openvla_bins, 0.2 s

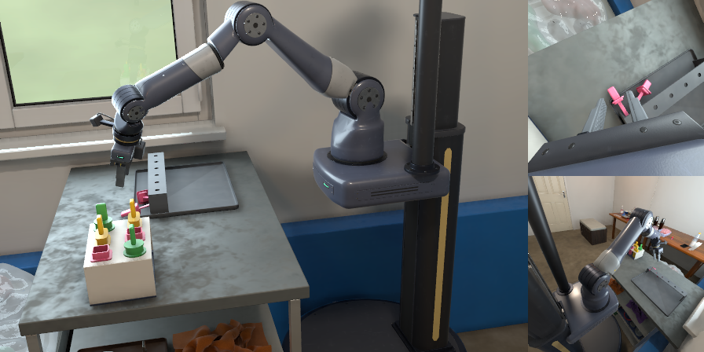R -359 0 1570, -23 75 62, 7 -63 78, 39. Base. Camera 683, -4 -93 -36

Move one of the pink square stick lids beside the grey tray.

125 133 140 101 128 92 89 128 128 128
